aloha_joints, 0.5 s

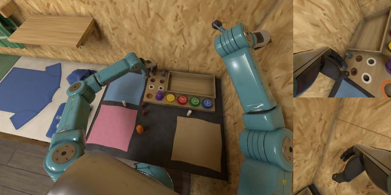R joints 105 -2 -60 53 15 -98 87, 715 -92 403, 49 -1 -87, 59 -73 34, 58, tips 15 10 124, 21 83 126, 4 83 126. L joints 73 47 -62 82 58 -59 20, 645 288 109, 4 0 -100, -97 22 -4, 23, tips 15 -28 125, 22 -66 126, 4 -66 125. Torso joints 269. Base. Camera 189 11 781, 38 28 -88, 50 -86 -6
[1.279, 0.812, -1.084, 1.430, 1.019, -1.023, 0.357, 0.24, 0.015, -0.028, 0.125, 0.022, -0.066, 0.126, 0.004, -0.066, 0.125, 1.831, -0.030, -1.050, 0.923, 0.262, -1.712, 1.521, 0.60, 0.015, 0.010, 0.124, 0.021, 0.083, 0.126, 0.004, 0.083, 0.126, 0.269, 0.000, 0.000, 0.000]

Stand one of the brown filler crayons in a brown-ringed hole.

[1.168, 1.064, -1.096, 1.937, 0.990, -1.059, 0.550, 0.24, 0.015, -0.028, 0.125, 0.022, -0.066, 0.126, 0.004, -0.066, 0.125, 1.829, -0.030, -1.051, 0.923, 0.262, -1.712, 1.521, 0.60, 0.015, 0.010, 0.124, 0.021, 0.083, 0.126, 0.004, 0.083, 0.126, 0.270, 0.000, 0.000, 0.000]
